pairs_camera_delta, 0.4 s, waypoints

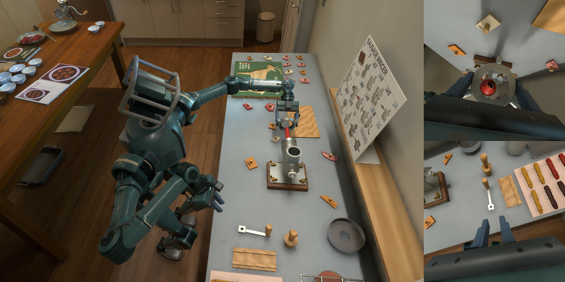R 30 240 997, 53 66 54, -22 72 -66, 23. L 392 -88 1410, -6 99 -11, 99 5 -10, 87. Base. Camera 1118, -5 -69 -73

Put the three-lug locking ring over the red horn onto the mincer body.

R: position x=+0 y=+0 z=+0 | L: position x=-8 y=+48 z=-47 rotation rx=-0.4 ry=-0.3 rz=+0.3 grip=-11
